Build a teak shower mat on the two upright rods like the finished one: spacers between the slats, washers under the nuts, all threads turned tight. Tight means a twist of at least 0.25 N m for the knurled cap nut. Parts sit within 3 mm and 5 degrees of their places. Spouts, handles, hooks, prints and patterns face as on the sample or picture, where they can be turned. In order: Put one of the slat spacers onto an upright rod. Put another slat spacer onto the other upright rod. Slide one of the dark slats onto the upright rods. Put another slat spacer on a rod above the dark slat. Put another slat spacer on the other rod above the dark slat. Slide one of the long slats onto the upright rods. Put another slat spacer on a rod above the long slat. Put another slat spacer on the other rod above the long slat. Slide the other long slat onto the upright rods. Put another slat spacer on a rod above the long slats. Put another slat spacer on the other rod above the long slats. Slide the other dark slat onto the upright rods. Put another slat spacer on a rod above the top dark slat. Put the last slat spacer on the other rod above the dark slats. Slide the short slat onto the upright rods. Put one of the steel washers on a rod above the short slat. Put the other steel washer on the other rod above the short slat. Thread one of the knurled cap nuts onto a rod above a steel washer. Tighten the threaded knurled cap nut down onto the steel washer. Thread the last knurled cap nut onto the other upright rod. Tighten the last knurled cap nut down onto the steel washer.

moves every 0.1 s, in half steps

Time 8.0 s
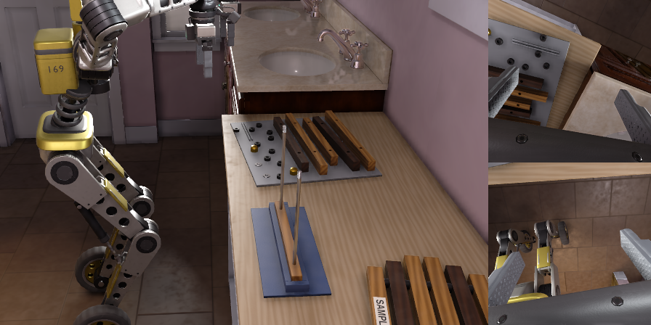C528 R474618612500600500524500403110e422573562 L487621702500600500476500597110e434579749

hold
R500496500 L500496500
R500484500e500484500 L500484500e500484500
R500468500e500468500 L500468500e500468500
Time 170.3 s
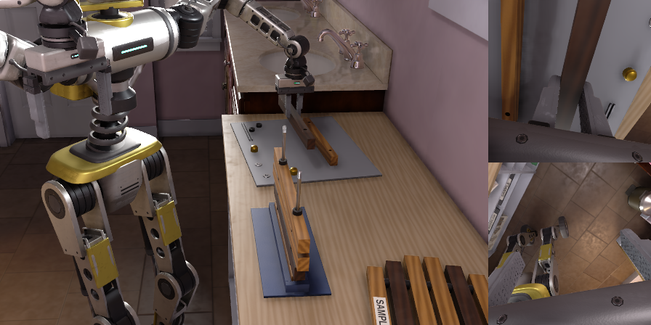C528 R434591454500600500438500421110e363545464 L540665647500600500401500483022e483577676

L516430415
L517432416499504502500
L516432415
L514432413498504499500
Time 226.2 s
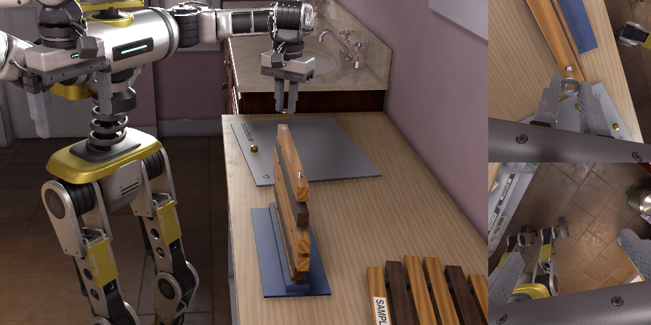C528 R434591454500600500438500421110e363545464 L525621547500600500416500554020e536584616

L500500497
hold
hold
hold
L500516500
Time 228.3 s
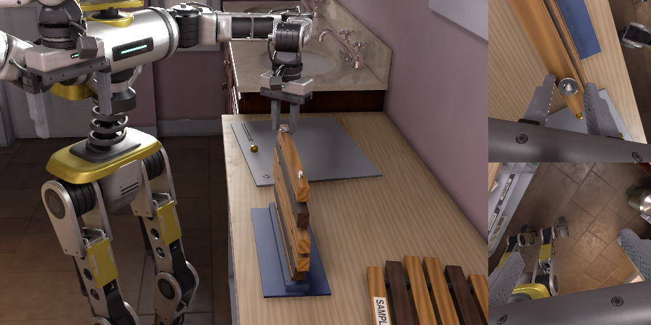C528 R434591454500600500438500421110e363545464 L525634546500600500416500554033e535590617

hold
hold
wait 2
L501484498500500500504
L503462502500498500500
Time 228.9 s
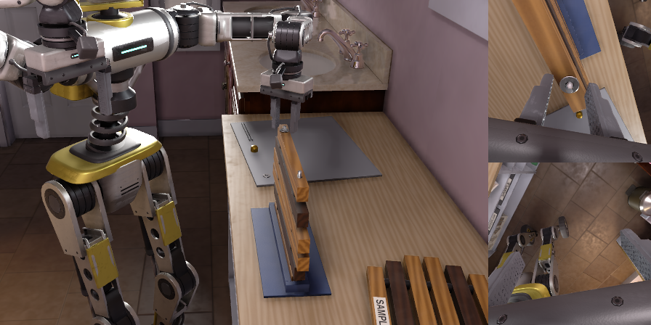C528 R434591454500600500438500421110e363545464 L525631546500600500416500554037e536589617

L504442518500494500500
L507438538500486500500
L511470565500476500500
L514510585502468501500
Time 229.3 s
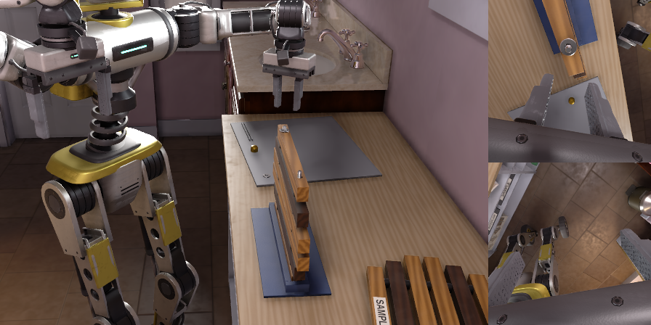C528 R434591454500600500438500421110e363545464 L527623557500600500409500542037e534585624

L511540590502464501500
L505552581500462500500
L498560573500462500500
L493566567500462500500
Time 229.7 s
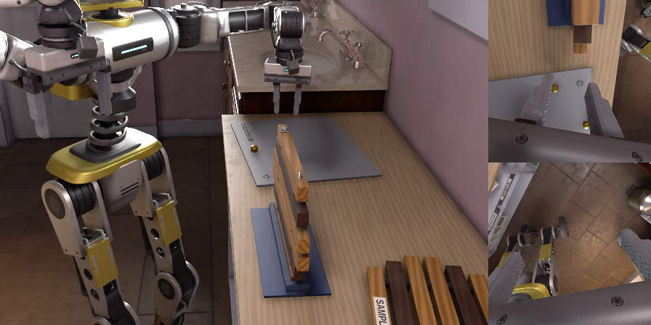C528 R434591454500600500438500421110e363545464 L528634574500600499401500515037e526588644

L491572563501462498500
L489576559503462500500
L487580555502462501500
L485582554500464500500
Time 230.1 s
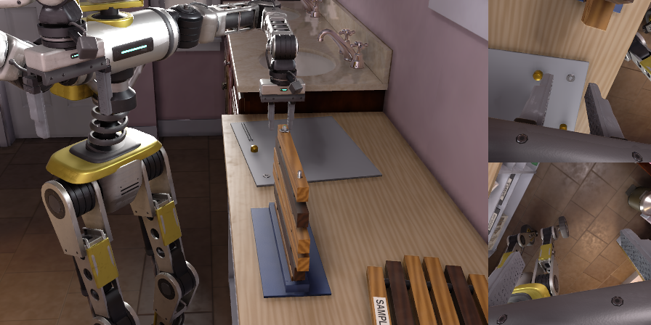C528 R434591454500600500438500421110e363545464 L525652587500600500401500486037e516589656

L485586551498464499500
L483588550500462500500
L483588547500462500500
L482584544500464500500
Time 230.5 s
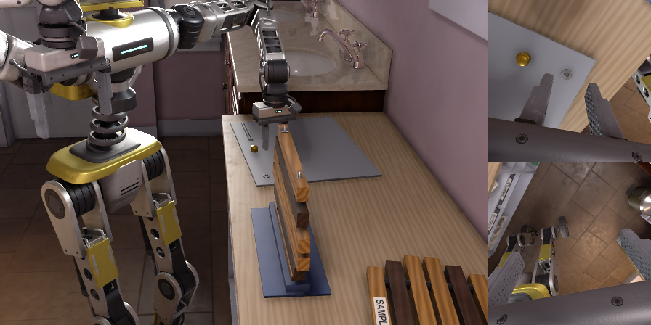C528 R434591454500600500438500421110e363545464 L522671597500600500409500459037e510588662

L482574539500470500500
L485562531500476500500
L490544520500482500500
L493526512500488500500
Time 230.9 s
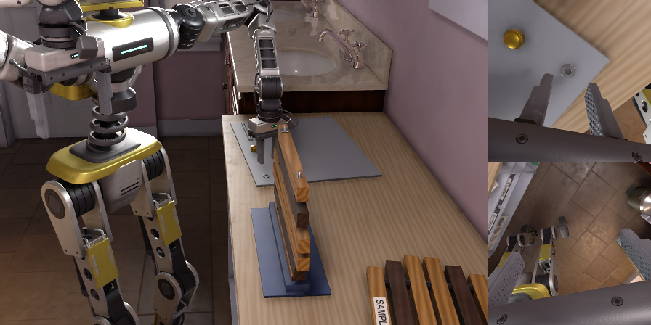C528 R434591454500600500438500421110e363545464 L519683603500600500417500444037e509588663

L497514508
L500506503500498500500
hold
hold
hold
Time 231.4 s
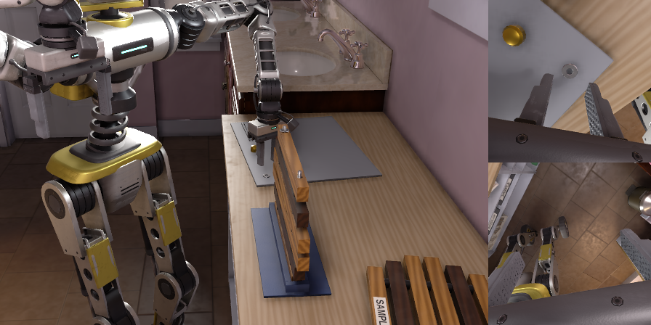C528 R434591454500600500438500421110e363545464 L519684604500600500418500443037e509589663

L500514500
L499532502
L499542502
L499542502
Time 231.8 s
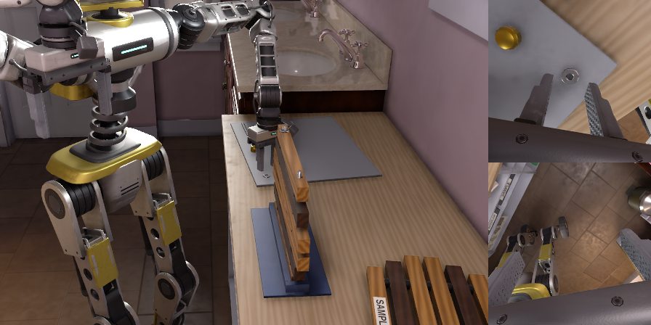C528 R434591454500600500438500421110e363545464 L518690604500600500418500443037e511591661

L500534500
L500522500
L500512500
hold
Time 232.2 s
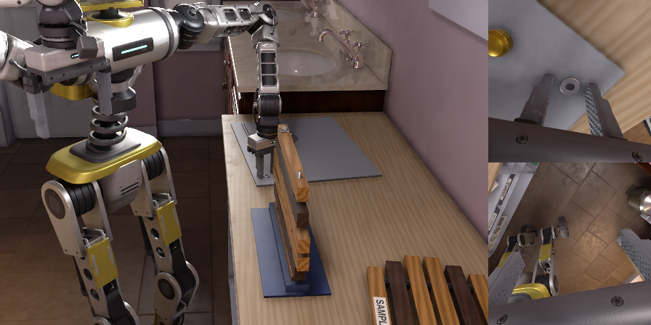C528 R434591454500600500438500421110e363545464 L518695604500600500418500443037e513594659

hold
hold
L500502500500500500479
hold
hold
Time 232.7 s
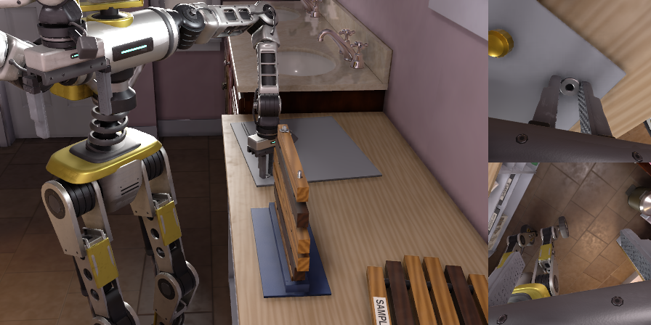C528 R434591454500600500438500421110e363545464 L519695604500600500418500443021e513594659

hold
hold
L500502500500500500494
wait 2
L500482500
L500458500
L504430495500498500500
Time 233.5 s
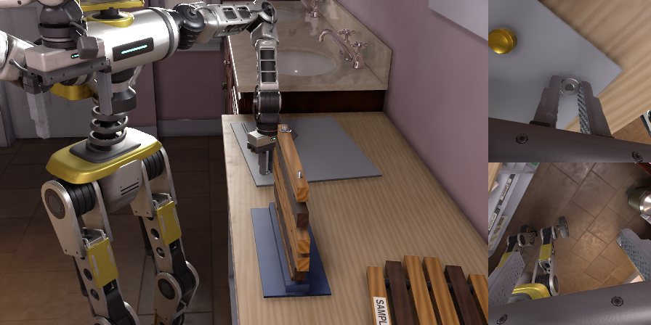C528 R434591454500600500438500421110e363545464 L519691604500600500418500443020e511592661

L511412488500496500500
L523406475500492500500
L533406462500486500500
L542410454502482501500
